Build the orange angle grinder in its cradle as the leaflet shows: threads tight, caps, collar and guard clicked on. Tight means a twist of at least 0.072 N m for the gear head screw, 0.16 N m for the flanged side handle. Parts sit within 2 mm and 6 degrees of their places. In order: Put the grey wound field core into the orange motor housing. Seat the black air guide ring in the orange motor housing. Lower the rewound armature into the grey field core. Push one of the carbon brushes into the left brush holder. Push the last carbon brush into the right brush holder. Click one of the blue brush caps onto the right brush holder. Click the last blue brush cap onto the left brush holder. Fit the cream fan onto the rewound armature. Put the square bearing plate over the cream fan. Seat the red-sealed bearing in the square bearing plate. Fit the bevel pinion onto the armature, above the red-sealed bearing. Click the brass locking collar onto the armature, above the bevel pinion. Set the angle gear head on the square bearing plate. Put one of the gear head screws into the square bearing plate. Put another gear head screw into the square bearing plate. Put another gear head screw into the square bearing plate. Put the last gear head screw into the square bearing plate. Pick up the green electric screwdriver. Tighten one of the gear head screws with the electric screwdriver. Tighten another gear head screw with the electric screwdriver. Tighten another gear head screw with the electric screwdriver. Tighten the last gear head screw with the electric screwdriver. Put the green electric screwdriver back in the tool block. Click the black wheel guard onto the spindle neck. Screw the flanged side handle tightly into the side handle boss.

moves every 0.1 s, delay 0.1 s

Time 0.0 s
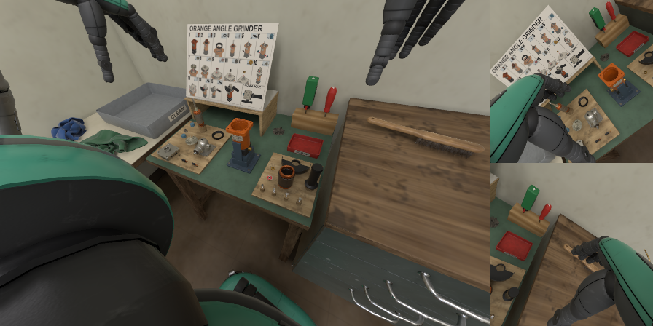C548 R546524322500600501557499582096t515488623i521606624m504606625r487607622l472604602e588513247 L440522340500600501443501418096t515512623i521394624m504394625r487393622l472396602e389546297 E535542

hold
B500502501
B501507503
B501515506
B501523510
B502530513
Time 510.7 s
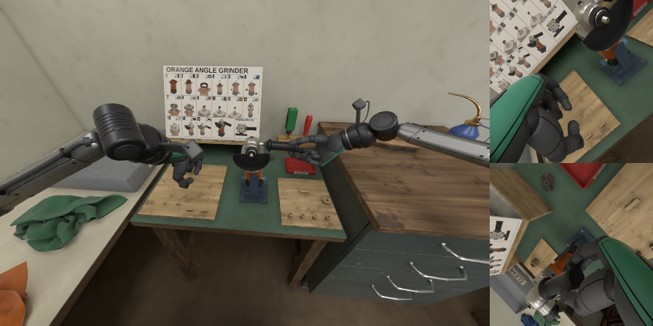C540 R532571356402508516512596526021t514529624i524565625m506565625r490543556l478542551e611536265 L461577326501600501474501403007t518469606i518437608m506456574r490460566l479461559e383556263 E500531

R498499500480499502500
R497498501481499502500
R497498501481499502500
R498498500481499502500
R497499500481500502500
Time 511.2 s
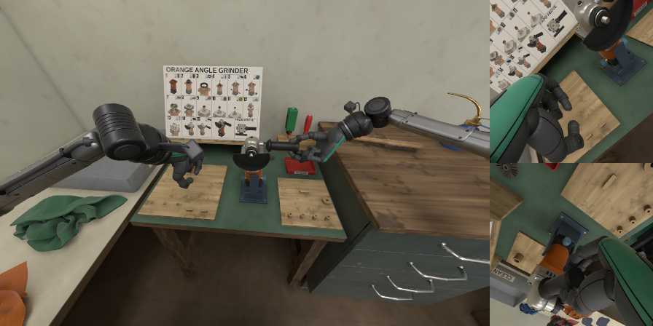C540 R532571357401510513509599493021t514529624i524565625m506565625r490543556l478542551e606535271 L461577326501600501474501403007t518469606i518437608m506456574r490460566l479461559e383556263 E500531

R497499500480500502500
R497499500480499502500
R498499500481499502500
R497499500481499502500
R497499500481499502500
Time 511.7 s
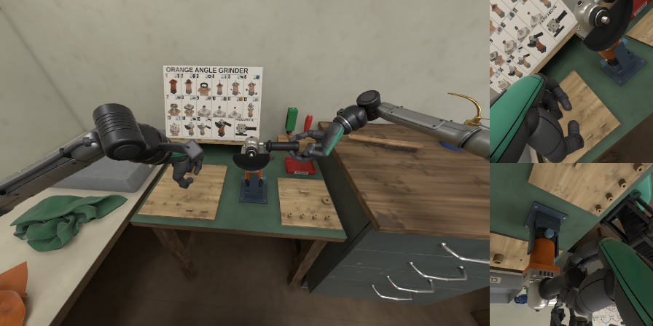C540 R532570357401511509506591459021t514529624i524565625m506565625r490543556l478542551e598536279 L461577326501600501474501403007t518469606i518437608m506456574r490460566l479461559e383556263 E500531

R497499500481500502500
R497499500481500502500
R497499500480499503500
R497499500483499503500
R497500500490500502500
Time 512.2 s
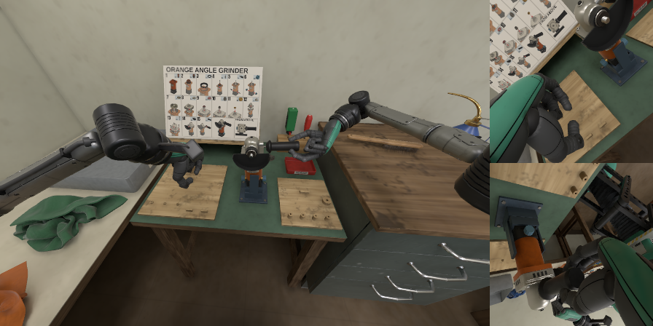C540 R532570357401511505504571429021t514529624i524565625m506565625r490543556l478542551e585538288 L461577326501600501474501403007t518469606i518437608m506456574r490460566l479461559e383556263 E500531

hold
hold
hold
R500499500
R501499500
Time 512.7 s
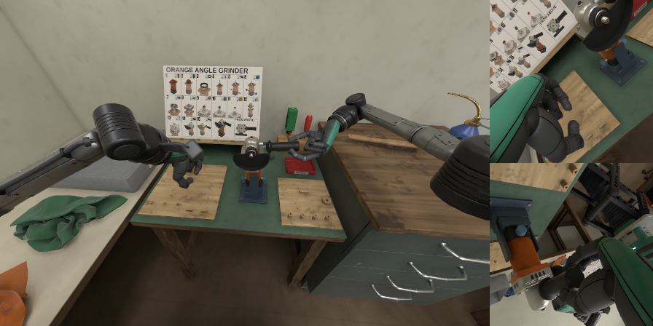C540 R532570357401511505503564423021t514529624i524565625m506565625r490543556l478542551e581539290 L461577326501600501474501403007t518469606i518437608m506456574r490460566l479461559e383556263 E500531

R502499499
R502499499
R503499499
R503499499
R503499499
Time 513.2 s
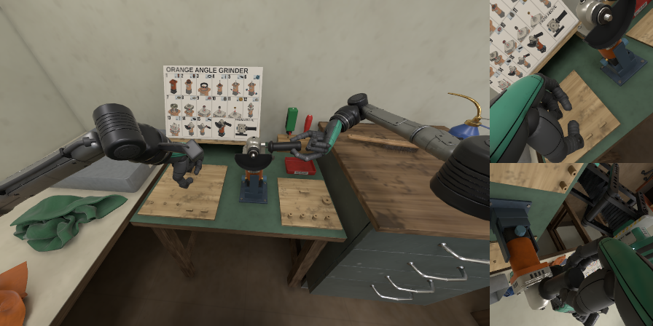C540 R534570357401510505503564423021t514529624i524565625m506565625r490543556l478542551e581540290 L461577326501600501474501403007t518469606i518437608m506456574r490460566l479461559e383556263 E500531

R503499499
R503499500
R502499500
R501500499
hold
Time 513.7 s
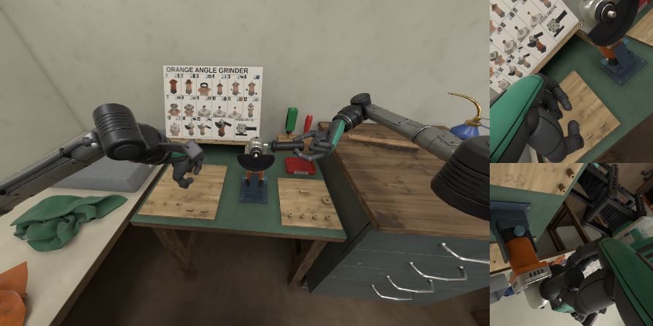C540 R536570357401510505503564423021t514529624i524565625m506565625r490543556l478542551e582540290 L461577326501600501474501403007t518469606i518437608m506456574r490460566l479461559e383556263 E500531

hold
hold
R502499500
R504499500
R505500499
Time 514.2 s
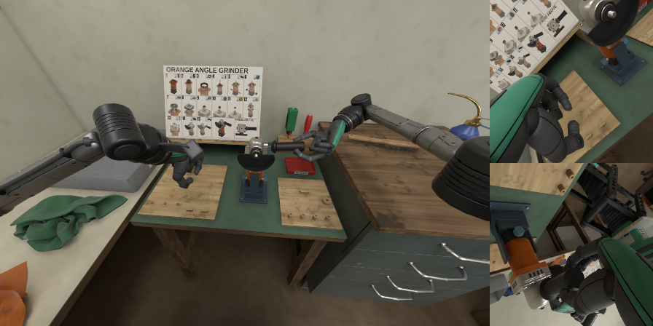C540 R536570356401510505503564423021t514529624i524565625m506565625r490543556l478542551e582540289 L461577326501600501474501403007t518469606i518437608m506456574r490460566l479461559e383556263 E500531

R505500499503499500500
R504500500517498499500
R501499500532497498500
R501498499541496498500
R501498498548495498500
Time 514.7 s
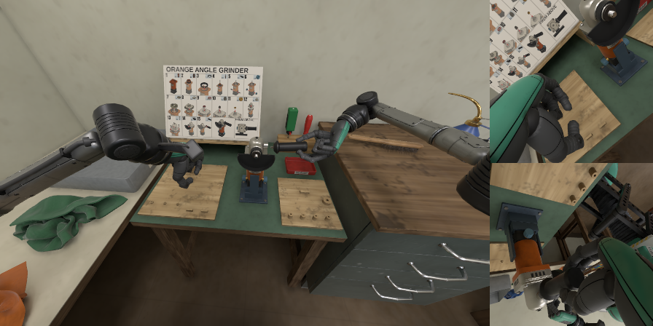C540 R538571356401510504506580441021t514529624i524565625m506565625r490543556l478542551e591538284 L461577326501600501474501403007t518469606i518437608m506456574r490460566l479461559e383556263 E500531

R501499499553495498500t504531488i497481493
R500499499555495497500
R500499499555495497500
R500499499555495498500
R500499499553495498500
